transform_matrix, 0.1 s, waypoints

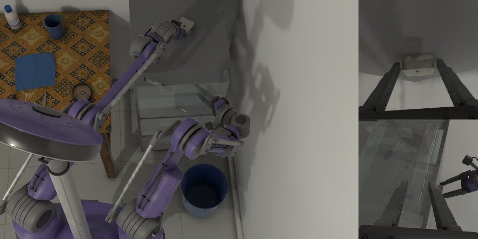R 490 -324 189, 66 68 -31, 22 22 95, 40. L 736 -234 239, 63 -27 -73, 39 92 0, 71. Camera -385 -280 1875, 41 1 -91, 10 -99 4
right matrix: -0.715 0.217 0.664 0.490 0.699 0.221 0.680 -0.324 0.001 0.951 -0.310 0.189; gripper: 0.040
left matrix: -0.675 0.392 0.625 0.736 0.287 0.920 -0.267 -0.234 -0.680 -0.001 -0.733 0.239; gripper: 0.071

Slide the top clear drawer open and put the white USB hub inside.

right matrix: -0.715 0.217 0.665 0.490 0.699 0.221 0.680 -0.325 0.001 0.951 -0.310 0.189
left matrix: -0.673 0.395 0.625 0.737 0.289 0.919 -0.270 -0.233 -0.681 -0.001 -0.732 0.240
